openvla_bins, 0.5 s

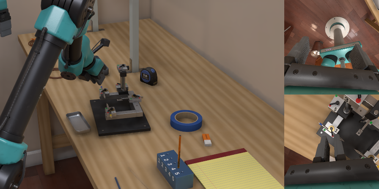R -157 -57 1684, 31 51 80, 84 25 -48, 14. L -480 -214 1544, 0 89 45, 82 26 -51, 94. Camera 1712, 0 -89 -45

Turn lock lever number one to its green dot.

132 137 141 128 128 128 38 128 128 128 128 128 128 255
